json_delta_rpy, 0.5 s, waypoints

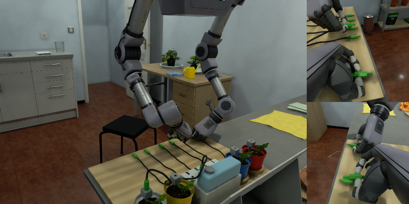R 30 -104 52, -47 0 -88, 23 96 -13, 2, tips 13 33 108, 21 54 109, 5 45 62, -12 43 56, -28 40 51. L 12 38 10, -51 4 -86, -15 98 13, 5, tips 16 -30 108, 22 -57 110, 5 -43 74, -11 -40 66, -27 -38 59. Base. Camera 724 -720 541, -77 55 -32, 57 82 1

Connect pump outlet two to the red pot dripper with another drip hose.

{"right": {"position": {"x": 0.5, "y": -0.5, "z": 2.4}, "rotation": {"roll": 0.3, "pitch": -0.5, "yaw": 0.0}, "grip": 0.00, "thumb": {"thumb_x": 4.0, "thumb_y": 14.4, "thumb_z": -6.6}, "index": {"index_x": -0.9, "index_y": -12.2, "index_z": -7.7}, "middle": {"middle_x": 0.0, "middle_y": -0.8, "middle_z": 0.5}, "ring": {"ring_x": 0.1, "ring_y": 0.0, "ring_z": -0.1}, "little": {"little_x": 0.2, "little_y": 0.1, "little_z": 0.0}}, "left": {"position": {"x": 0.0, "y": -0.2, "z": 1.4}, "rotation": {"roll": 0.1, "pitch": 0.0, "yaw": 0.0}, "grip": 0.00, "thumb": {"thumb_x": 1.3, "thumb_y": -14.7, "thumb_z": -5.8}, "index": {"index_x": -1.2, "index_y": 14.3, "index_z": -8.1}, "middle": {"middle_x": 0.0, "middle_y": 0.0, "middle_z": -3.0}, "ring": {"ring_x": 0.0, "ring_y": 0.0, "ring_z": -3.0}, "little": {"little_x": 0.0, "little_y": 0.1, "little_z": -2.7}}}
